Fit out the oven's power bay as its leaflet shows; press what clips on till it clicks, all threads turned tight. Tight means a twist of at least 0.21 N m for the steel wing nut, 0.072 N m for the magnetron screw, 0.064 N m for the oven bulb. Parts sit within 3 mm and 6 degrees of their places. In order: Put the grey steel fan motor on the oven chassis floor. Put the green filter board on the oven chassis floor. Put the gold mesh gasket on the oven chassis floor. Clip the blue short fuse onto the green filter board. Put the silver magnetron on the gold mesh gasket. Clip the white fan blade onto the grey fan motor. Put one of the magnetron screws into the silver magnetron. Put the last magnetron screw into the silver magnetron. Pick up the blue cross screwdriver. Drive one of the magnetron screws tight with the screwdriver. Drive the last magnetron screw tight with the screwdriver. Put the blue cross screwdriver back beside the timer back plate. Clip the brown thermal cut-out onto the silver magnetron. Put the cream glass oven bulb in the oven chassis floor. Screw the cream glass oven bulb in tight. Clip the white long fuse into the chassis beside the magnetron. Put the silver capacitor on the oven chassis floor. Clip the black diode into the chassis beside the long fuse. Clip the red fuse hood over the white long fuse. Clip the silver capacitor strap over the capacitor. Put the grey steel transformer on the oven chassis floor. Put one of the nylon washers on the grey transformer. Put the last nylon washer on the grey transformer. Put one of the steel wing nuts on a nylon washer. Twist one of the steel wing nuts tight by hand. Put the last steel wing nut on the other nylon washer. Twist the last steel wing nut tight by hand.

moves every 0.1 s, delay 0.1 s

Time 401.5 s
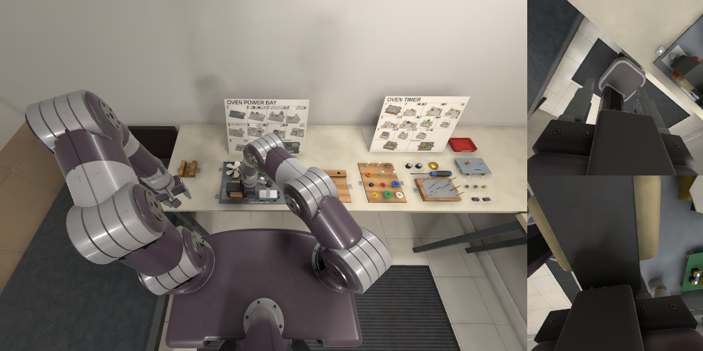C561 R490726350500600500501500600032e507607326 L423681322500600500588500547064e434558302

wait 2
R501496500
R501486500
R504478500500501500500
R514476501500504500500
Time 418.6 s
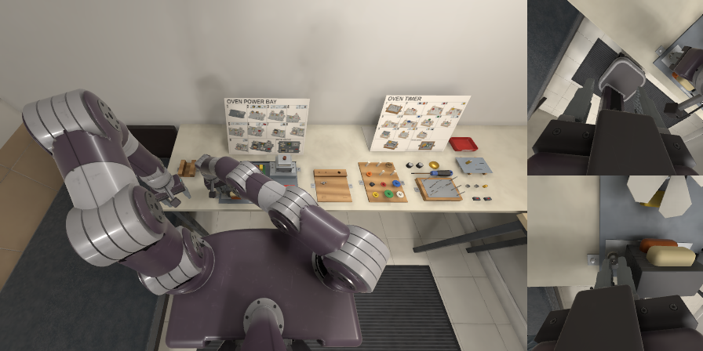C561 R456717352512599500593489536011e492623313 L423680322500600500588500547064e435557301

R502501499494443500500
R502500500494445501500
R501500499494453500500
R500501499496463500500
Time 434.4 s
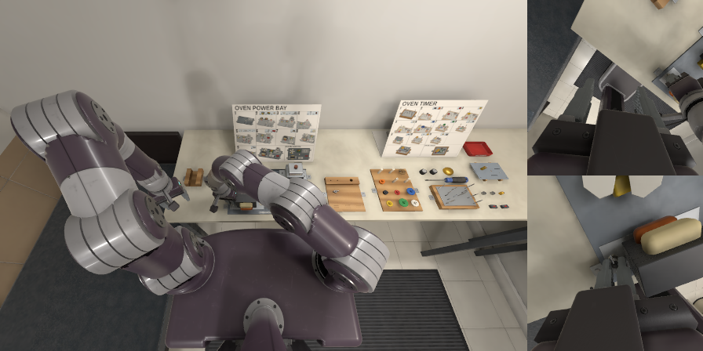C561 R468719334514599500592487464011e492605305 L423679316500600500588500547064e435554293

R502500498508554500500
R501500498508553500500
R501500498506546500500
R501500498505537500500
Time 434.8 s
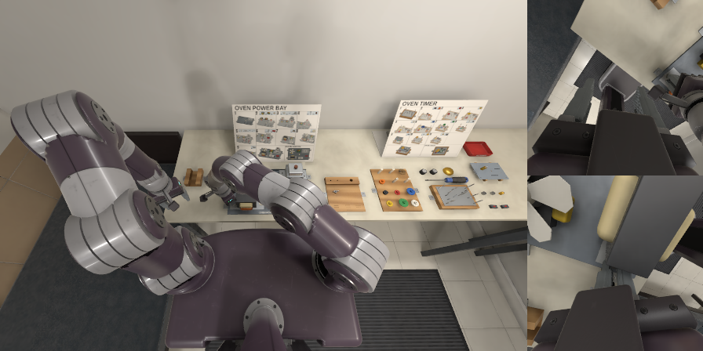C561 R468719334514599500548493412011e492605304 L423679316500600500588500547064e435554292

R502500498503521500500
R502500498501507500500
hold
hold
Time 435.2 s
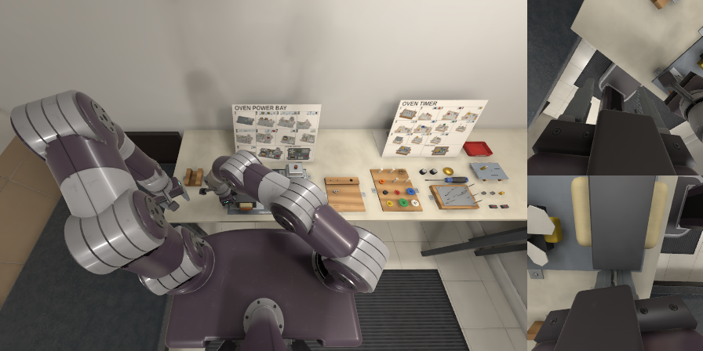C561 R468719334514599500523496403011e492605304 L423679316500600500588500547064e435554292

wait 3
R502500497
hold
hold
R502500498
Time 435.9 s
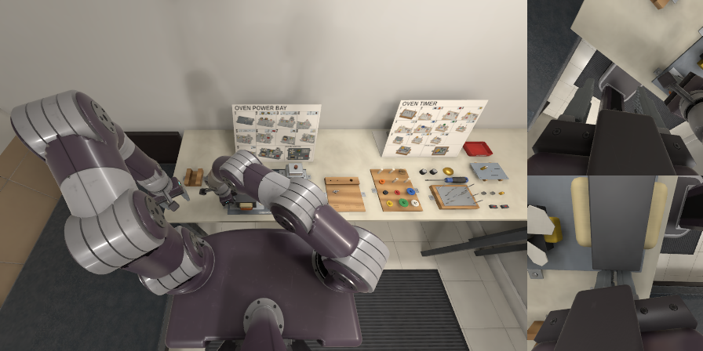C561 R468719333514599500523497403011e492605304 L423679316500600500588500547064e435554292

hold
R502498498500499500500
R502493498500496500500
R502492498499489500500
R501495499498480500500
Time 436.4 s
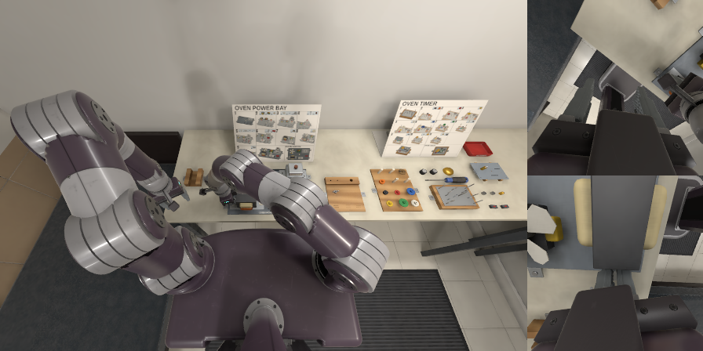C561 R469717333514599500528496404011e492603304 L423679316500600500588500547064e435554292

R501498499496468500500
R501499499494455500500
R501500499493448500500
R502501498493446500500
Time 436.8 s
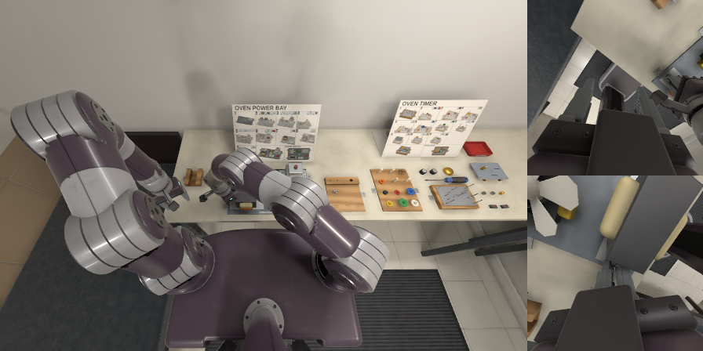C561 R468716334514599500567491427011e492602304 L423679316500600500588500547064e435554292

R502501498493446500500
R501500498493446500500
R501500498493445500500
R502500498493445500500
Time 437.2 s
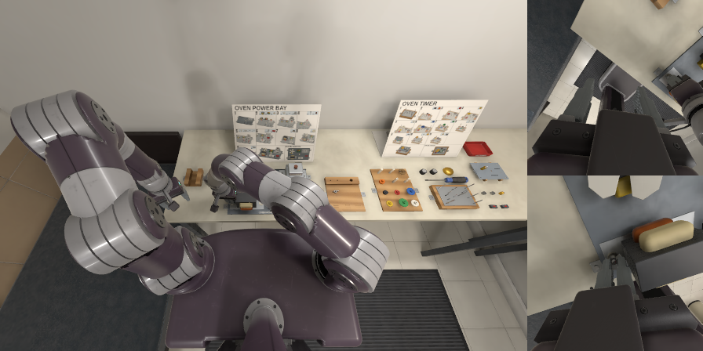C561 R468716333514599500599486500011e492602304 L423679316500600500588500547064e435554292

R502501499493446499500
R502501499493446499500
R502500498493446500500
R502500498493446500500
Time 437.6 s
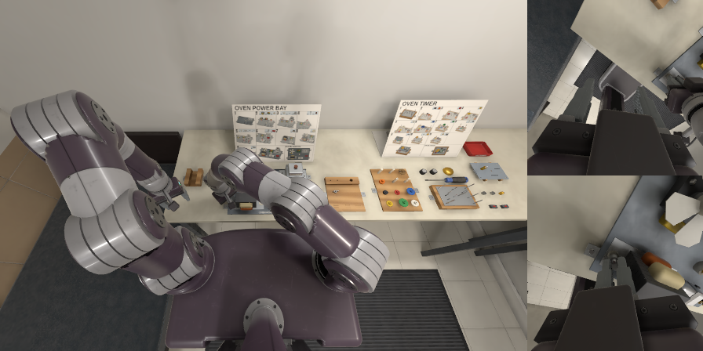C561 R468716334514599500567490574011e492603304 L423679316500600500588500547064e435554292

R502501498493446500500
R501501498492445500500
R501500498493450500500
R501500499495458500500
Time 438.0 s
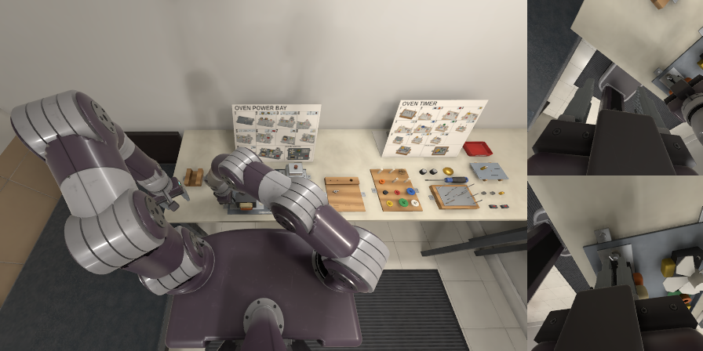C561 R468716333514599500491501600011e492603304 L423679316500600500588500547064e435554292

R501501499497471500500
R502503498499487500500
R502505498500497500500
R502506498
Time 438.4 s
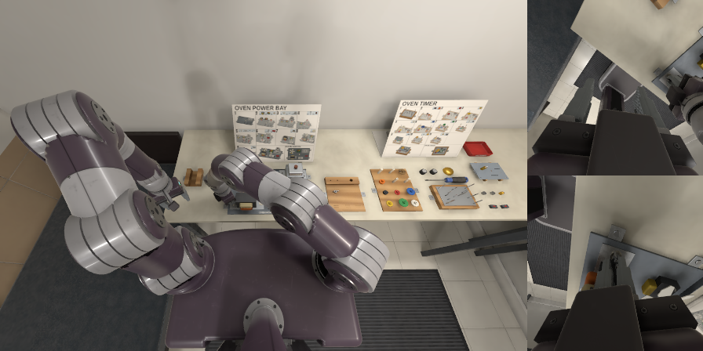C561 R468717333514599500449507586011e491603304 L423679316500600500588500547064e435554292

R502504498501508500500
R501502499503522500500
R501501499505537500500
R502500498507547500500
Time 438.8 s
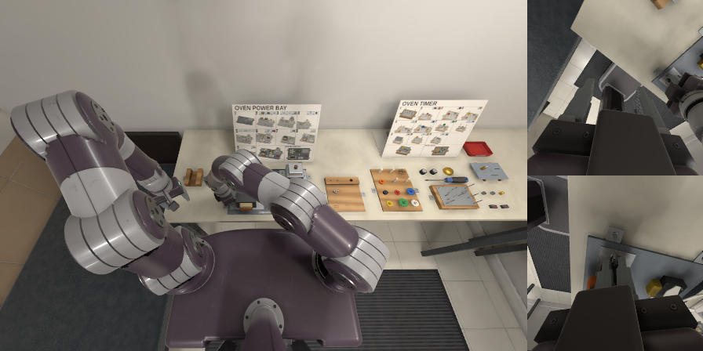C561 R468719334514599500470504595011e491605305 L423679316500600500588500547064e435554292

R502500498508552500500e501507508 Le499506509
R502500498508555500500
R502500498507555500500
R502500498507554500500
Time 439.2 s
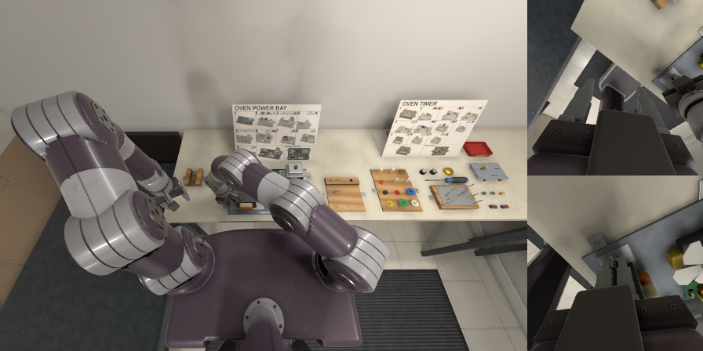C561 R469719334514599500546493588011e491605305 L423679316500600500588500547064e436555292

R502500498508554500500
R501500498508555500500
R502500499507555500500
R502500499507554500500
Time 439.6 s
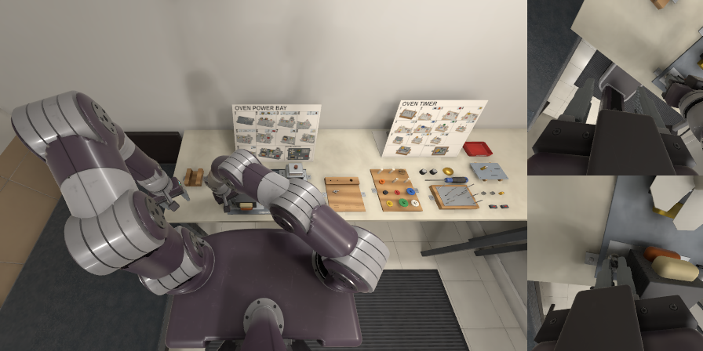C561 R469719333514599500593486535011e491605305 L423679316500600500588500547064e436555292

R502501498508554500500
R502501498508555500500
R502500498508555500500
R502500498508555500500
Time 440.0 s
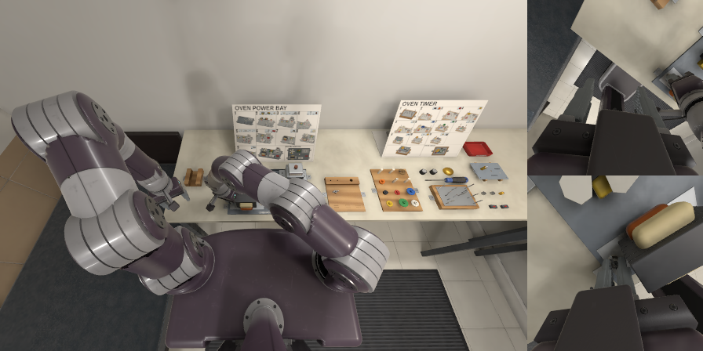C561 R469719334514599500588487455011e491605305 L423679316500600500588500547064e436555292

R502500498507550500500
R502500498506542500500
R502500498504529500500
R502500498502513500500
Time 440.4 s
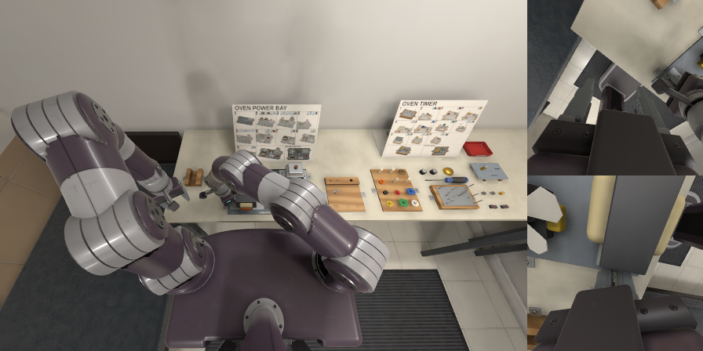C561 R468719334514599500534495406011e492605304 L423679316500600500588500547064e436555292

R502500498501503500500
hold
hold
R502495498500497500500
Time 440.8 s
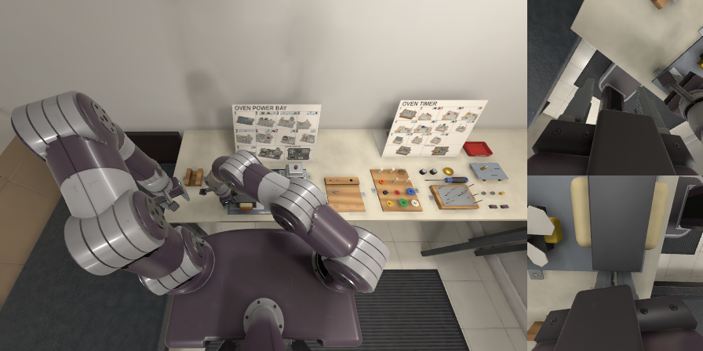C561 R468719334514599500523497403011e492605304 L423679316500600500588500547064e436555292

R502490498499493500500
R501492498498485500500
R501497499497474500500
R501500498495461500500
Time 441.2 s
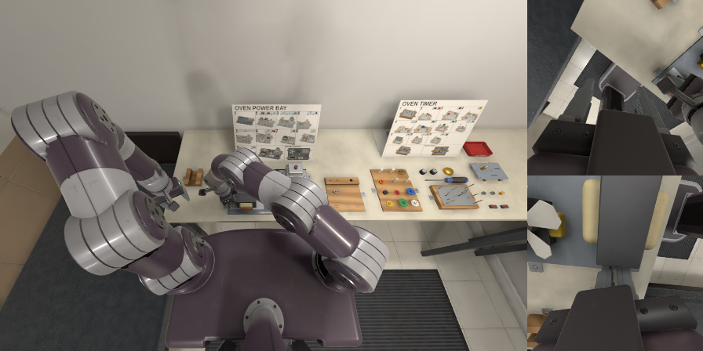C561 R468716334514599500535495406011e492603304 L423679316500600500588500547064e435555292

R501500498493451500500
R502501498493447500500
R502501499493446500500
R502500499493446500500
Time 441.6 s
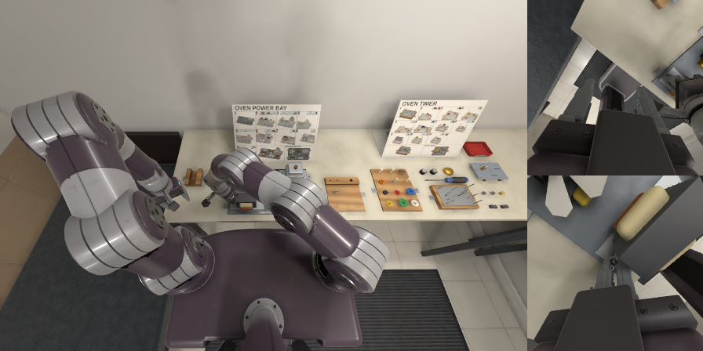C561 R468716333514599500590488459011e492603304 L423679316500600500588500547064e435555292

R502500498493446500500
R501500498493445500500
R501500498493445500500
R501500499493446500500
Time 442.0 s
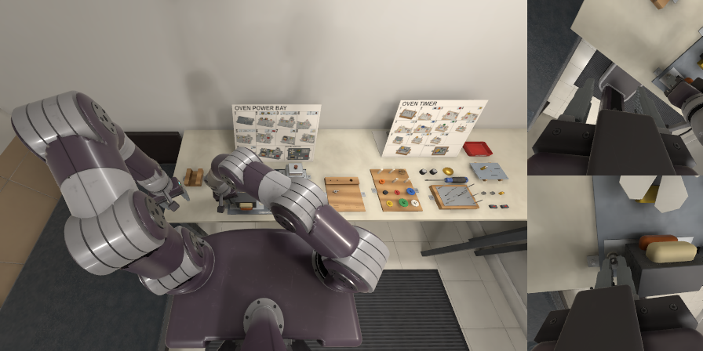C561 R468716333514599500594487530011e491602304 L423679316500600500588500547064e435555292

R501500499493446500500
R502500498493446499500
R502500498493446499500
R502501498493446500500
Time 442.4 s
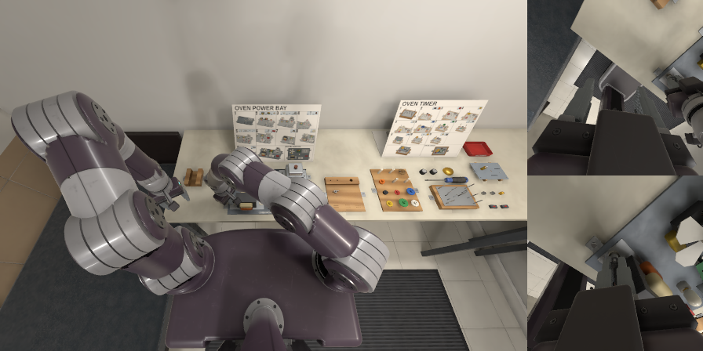C561 R468716333514599500542494591011e491602304 L423679316500600500588500547064e435555292

R502501498493446500500
R502500498494453500500
R501500499495464500500
R501503499497479500500
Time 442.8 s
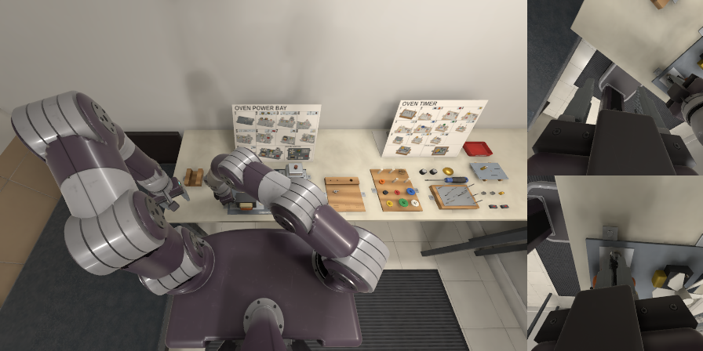C561 R469716333514599500467504594011e491602304 L423679316500600500588500547064e435555292

R502505498
R502505498
R501505498501503500500
R501503498503515500500
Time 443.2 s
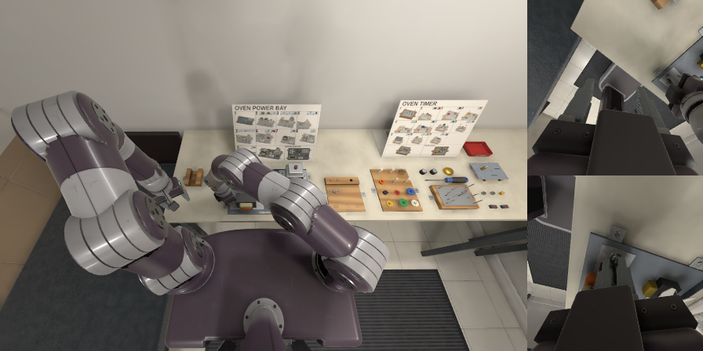C561 R469718333514599500450507586011e491604305 L423679316500600500588500547064e435555292

R502501498504529500500
R502500498506542500500
R502501499507551500500
R502501498507554500500
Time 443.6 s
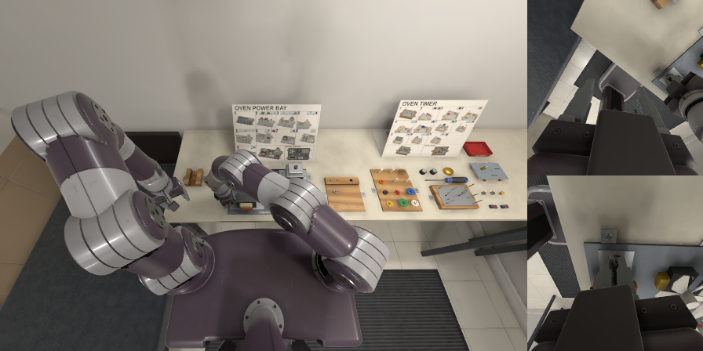C561 R468719334514599500487502599011e491605304 L423679316500600500588500547064e436555292

R502500498508555500500
R502500498508555500500
R501500498508554500500
R501500498507554500500
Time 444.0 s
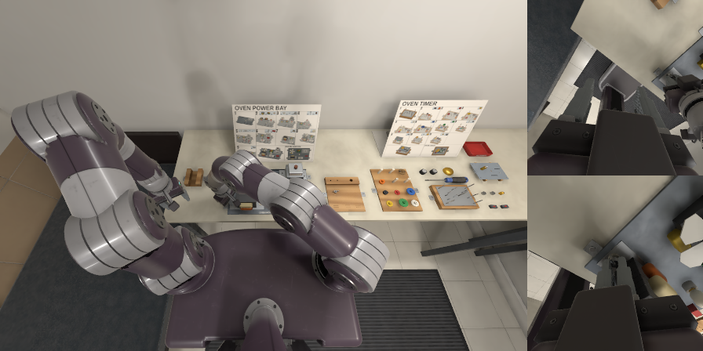C561 R469719334514599500563491577011e491605304 L423679316500600500588500547064e435555292

R501500498507554501500
R502500499508555501500
R502500499508555500500
R502500498507554500500e501508508 Le499506509
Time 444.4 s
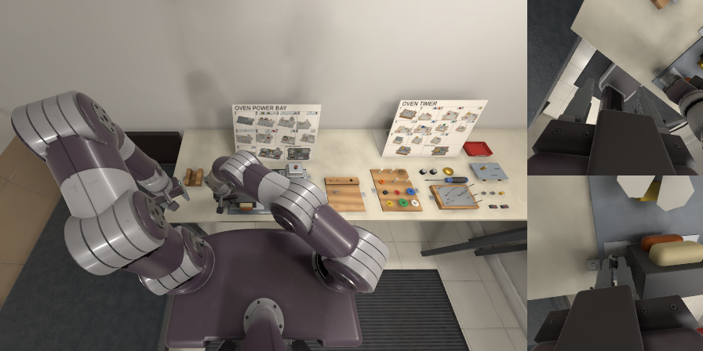C561 R468719333514599500599486505011e492605304 L423679316500600500588500547064e436555292

R502500498507554500500
R502501498508554500500
R502501498508553500500
R502500498506547500500
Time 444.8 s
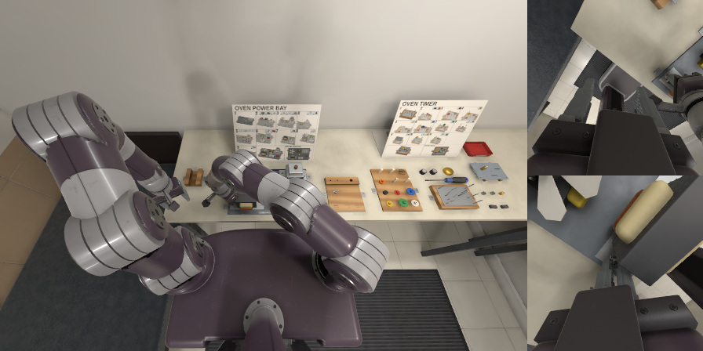C561 R468719334514599500570490430011e491605305 L423679316500600500588500547064e436555292

R502500498505537500500
R502500498503521500500
hold
hold
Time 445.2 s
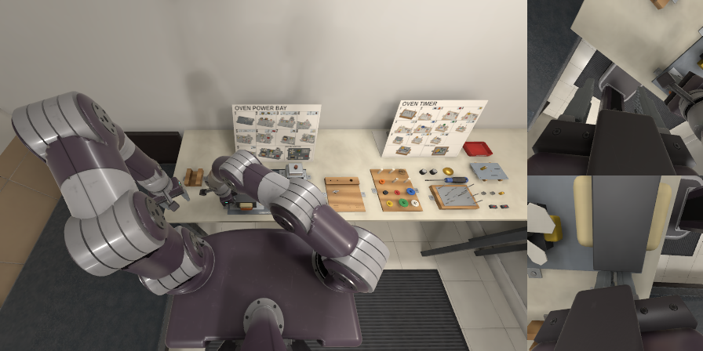C561 R468719334514599500524497403011e492605304 L423679316500600500588500547064e436555292

R502495498500497500500
R502491498500493500500
R501492498498485500500
R501497498496474500500
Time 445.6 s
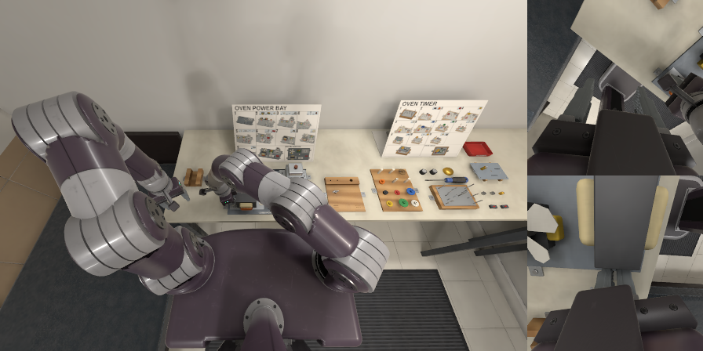C561 R469717333514599500528497404011e492603304 L423679316500600500588500547064e436555292

R501499499495461500500
R501500499494451500500
R501500498493447500500
R502501498493446500500
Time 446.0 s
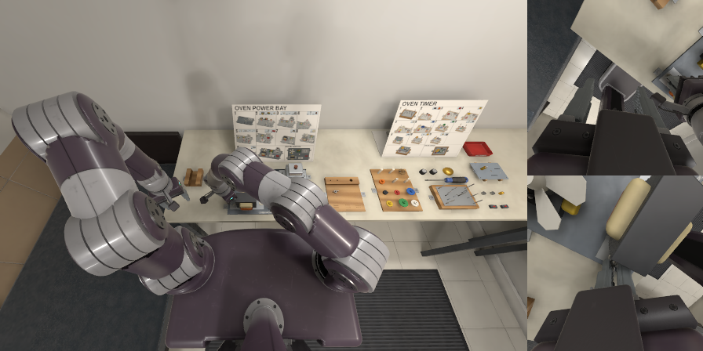C561 R468716334514599500574490433011e492603304 L423679316500600500588500547064e436555292

R502501498493445500500
R502500499493445500500
R501500499493446500500
R501500499493446500500
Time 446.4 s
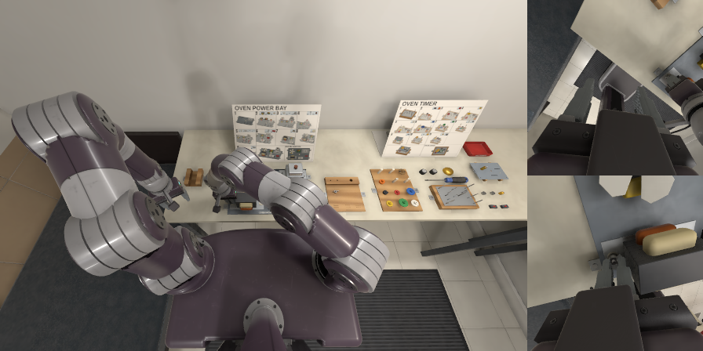C561 R468717333514599500599486510011e491603304 L423679316500600500588500547064e436555292

R502501498493446500500
R502501498493446499500
R502500498493446499500
R502500498493445500500
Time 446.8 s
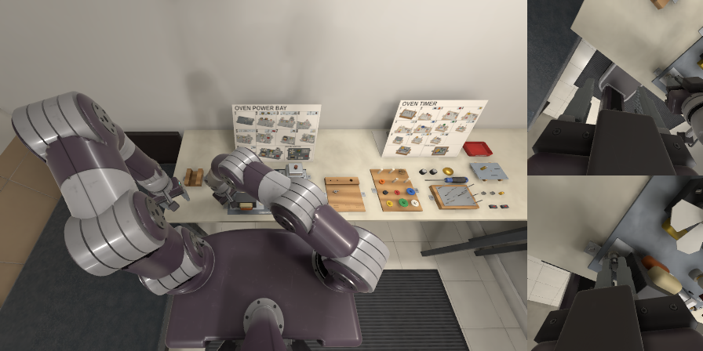C561 R468717334514599500560491580011e491603304 L423679316500600500588500547064e436555292

R502500498493445500500
R502501498493447500500
R501501498494454500500
R501501499495464500500
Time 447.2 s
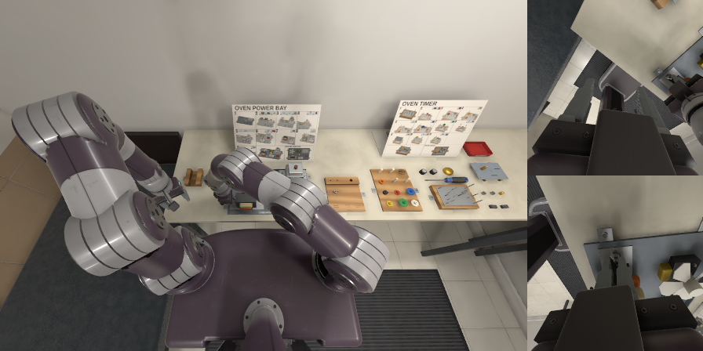C561 R469717333514599500474503596011e491603305 L423679316500600500588500547064e436555292

R502502498497479500500
R502504498
R501505498
R501505499501503500500
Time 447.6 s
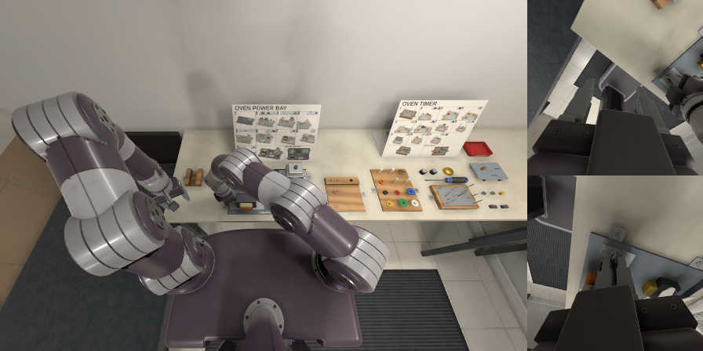C561 R469718333514599500449507586011e491604305 L423679316500600500588500547064e436555292

R502503499503515500500
R502501498504530500500
R502500498506542500500
R502501498507550500500
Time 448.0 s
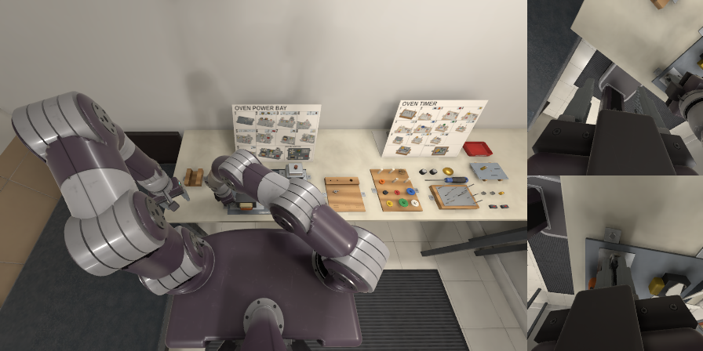C561 R468719334514599500470504595011e491605305 L423679316500600500588500547064e436555292

R502501498507553500500
R502500498507555500500
R502500498508555500500
R501500498508555500500
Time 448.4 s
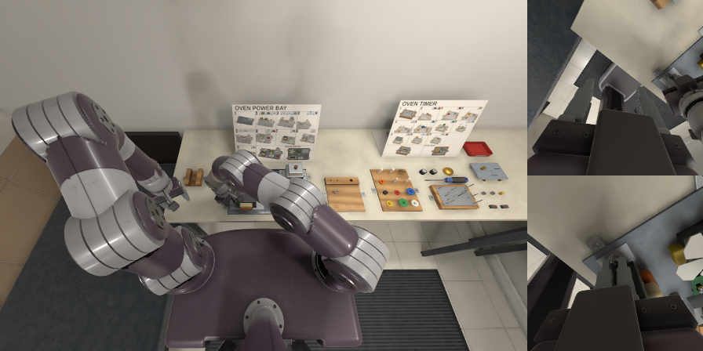C561 R469719334514599500555492583011e491605304 L423679316500600500588500547064e436555292

R501500498507554500500
R502500499507554500500
R502500499508554500500
R501500499508555500500
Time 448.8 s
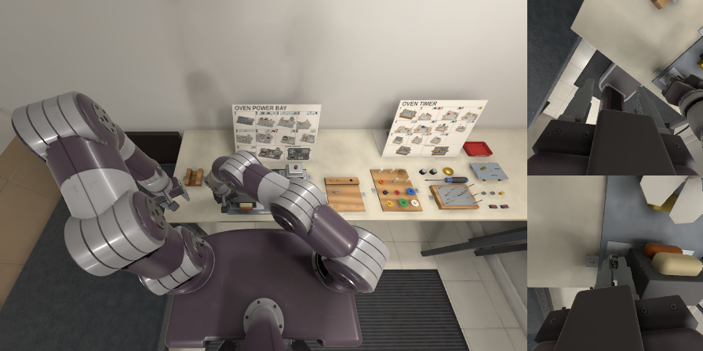C561 R469719334514599500596486525011e492606304 L423679316500600500588500547064e436555292

R502500498508555500500
R502500498508554500500
R502500498508554500500
R502501498508553500500
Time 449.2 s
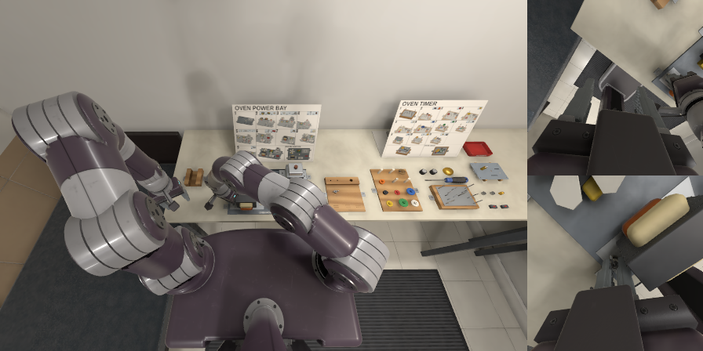C561 R468719334514599500583488446011e492606304 L423679316500600500588500547064e436555292

R502500498507547500500e502507508 Le499506509
R502500498505537501500
R502500498503521501500
R502500498501507500500
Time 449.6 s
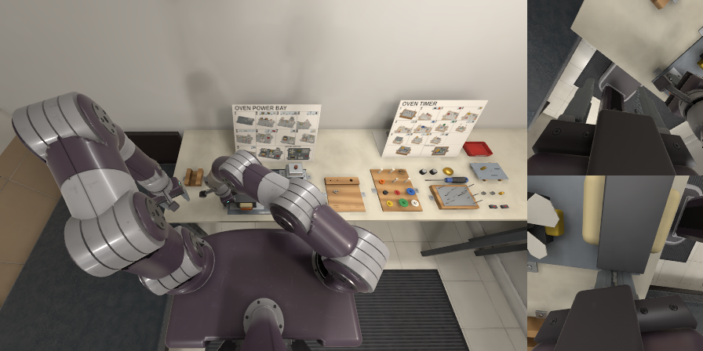C561 R468719334514599500529496404011e491605305 L423679316500600500588500547064e436555292

hold
hold
R502495498500497500500
R501491498499493500500
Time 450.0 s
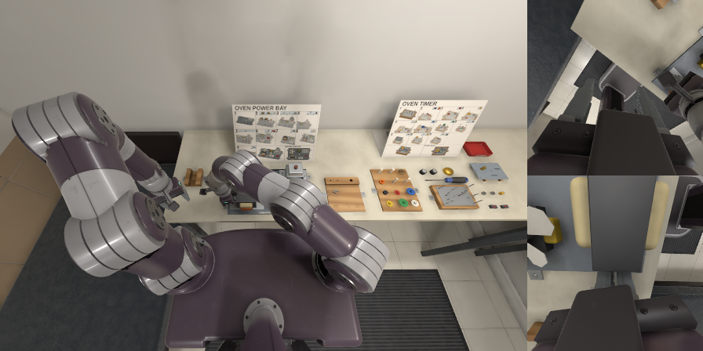C561 R468719334514599500523497403011e491605304 L423679316500600500588500547064e436555292

R501492498498484500500
R501497498497474500500
R501500499495462500500
R501500499494451500500
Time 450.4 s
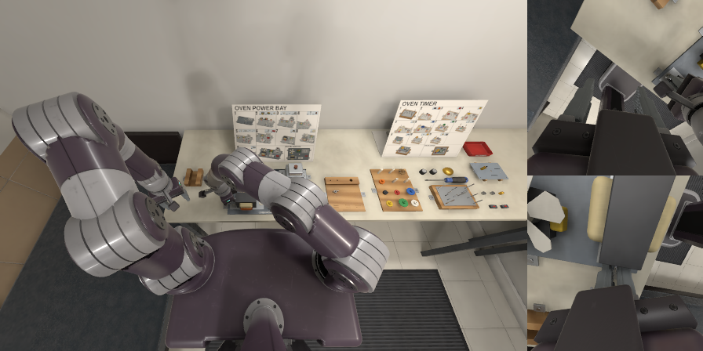C561 R468716333514599500545494411011e491603304 L423679316500600500588500547064e436555292

R502500499493447500500
R502500498493446500500
R502501498493446500500
R501500498493446500500
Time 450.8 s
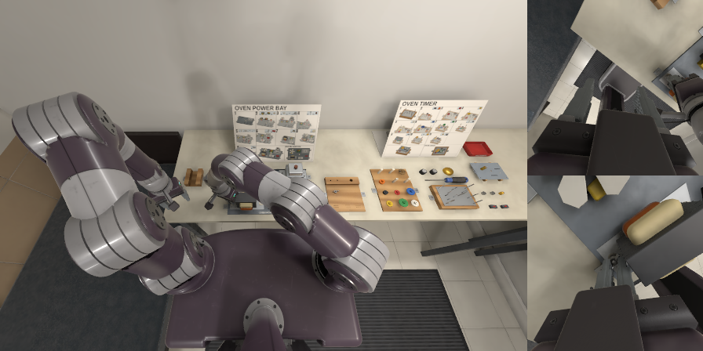C561 R468717333514599500597487478011e491603304 L423679316500600500588500547064e436555292

R501500498493445500500
R502500498493446499500
R502501499493446499500
R502501499493446500500
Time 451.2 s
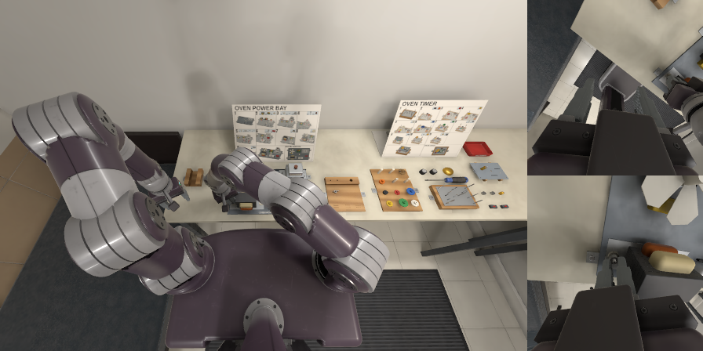C561 R468717333514599500586488549011e491603304 L423679316500600500588500547064e436555292

R502501498492445500500
R502500498493446500500
R501500498493446500500
R501500498493447500500
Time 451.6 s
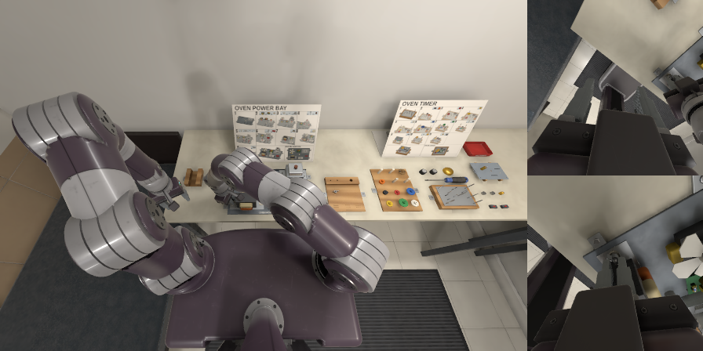C561 R468717334514599500523497597011e491603305 L423679316500600500588500547064e436555292

R502501498494453500500
R502501499495463500500
R502502499497479500500
R501504498
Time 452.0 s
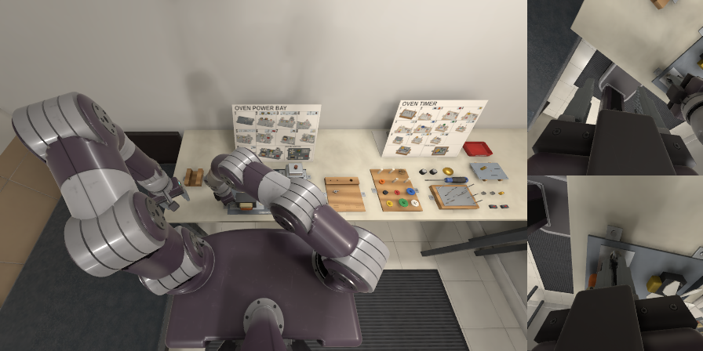C561 R468717334514599500455506589011e491603305 L423679316500600500588500547064e436555292

R501505498
R501505498501503500500
R502504498503515500500
R502502498505529500500
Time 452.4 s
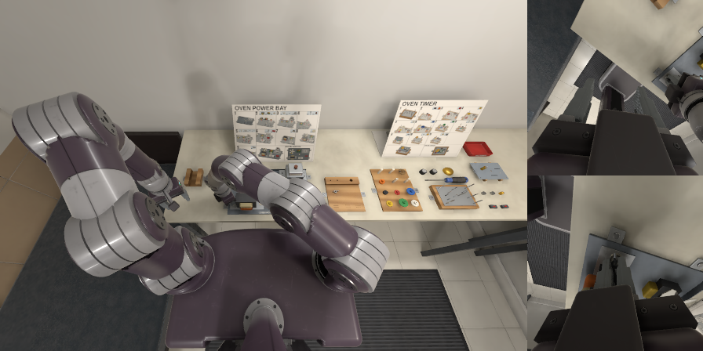C561 R468719334514599500451507587011e491605305 L423679316500600500588500547064e436555292

R502500498506542500500
R502500498507550500500
R502500498507554500500
R502500498507555500500
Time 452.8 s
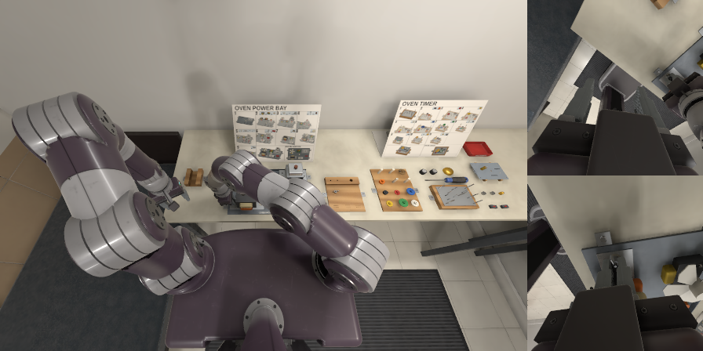C561 R468719334514599501507498600011e491605304 L423679316500600500588500547064e436555292

R502500498508555500500
R502500498508554500500
R501500498507554500500
R501500498507555500500
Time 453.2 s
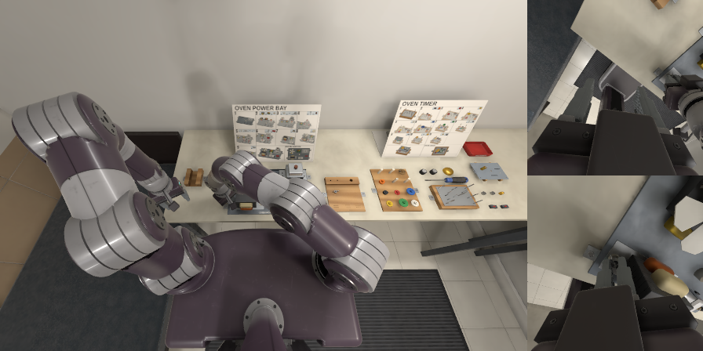C561 R468719334514599501577488562011e491606304 L423679316500600500588500547064e436555292

R502500499508555500500
R502500499508554501500
R502500499508554501500
R502500498508554500500
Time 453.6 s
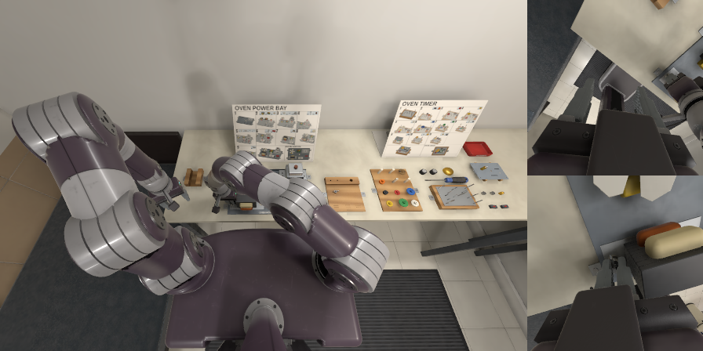C561 R469719334514599500596487474011e492606304 L423679316500600500588500547064e436555292

R502500498507555500500
R502501498507554500500
R502501498507546500500
R502500498506537500500
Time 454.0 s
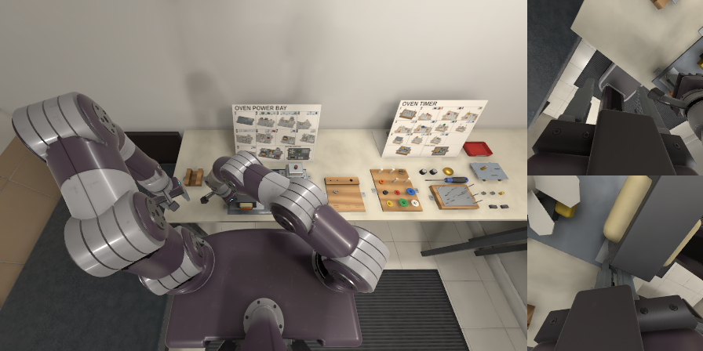C561 R468719334514599500555492417011e492606304 L423679316500600500588500547064e436555292

R502500498503521500500
R502500498501507500500
hold
hold
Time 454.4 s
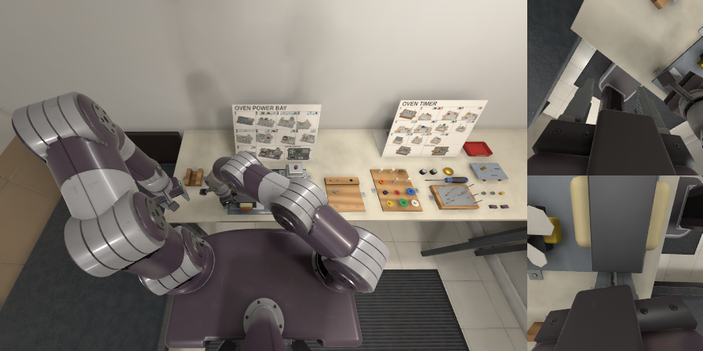C561 R468720334514599500523497403011e492606304 L423679316500600500588500547064e436555292

R501495498500497500500
R501491498499493500500
R501492498498484500500
R502497498496474500500
